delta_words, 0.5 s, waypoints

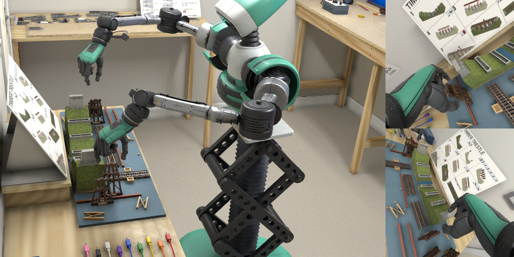R -333 766 1853, -1 100 0, -53 0 -85, 20, tips 15 22 124, 15 72 125, 7 43 74, -10 40 66, -21 39 60. L -203 828 1396, 0 100 1, 96 0 29, 40, tips 15 -9 124, 15 -85 125, 6 -44 74, -10 -41 65, -21 -39 60. Base. Camera 981, 3 46 89, 100 -6 0

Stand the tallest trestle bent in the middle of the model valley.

R right 50 down 5 away 28 tipnear 1 cw 36 close 1t500500500m500500500r500500499l499500500 L right 0 tipaway 0 close 1t500500500i500500500m500500500r500500500l500500500 B500500500
